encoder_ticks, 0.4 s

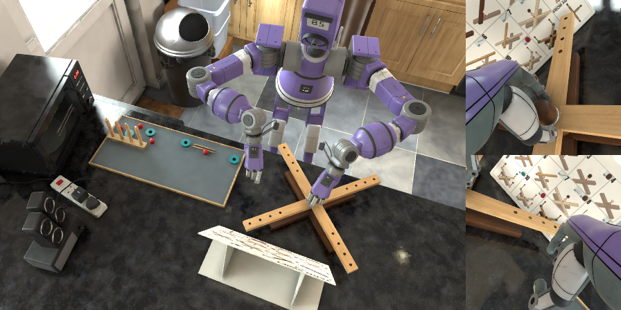R joints 111 52 -82 112 63 -73 53, 538 -152 133, 0 0 -100, 99 17 0, 28, tips 16 18 107, 16 76 107, 6 44 74, -10 40 66. L joints 118 39 -99 98 72 -55 41, 574 78 94, -2 1 -100, -90 44 2, 38, tips 15 -20 124, 24 -73 125, 6 -74 125, -10 -40 66. Torso joints 461. Base. Camera 1289 -107 1345, -56 -10 -82, -18 98 1
3313,2635,1116,3320,2767,1212,2650,28,16,18,107,16,76,107,6,44,74,-10,40,66,3396,2488,925,3158,2863,1419,2510,38,15,-20,124,24,-73,125,6,-74,125,-10,-40,66,461,0,0,2048

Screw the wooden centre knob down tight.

3314,2636,1117,3321,2768,1212,2650,27,16,17,107,16,76,107,6,44,74,-10,41,65,3411,2360,909,3153,2721,1092,3127,39,15,-20,124,24,-73,125,6,-74,125,-10,-40,66,461,0,0,2048
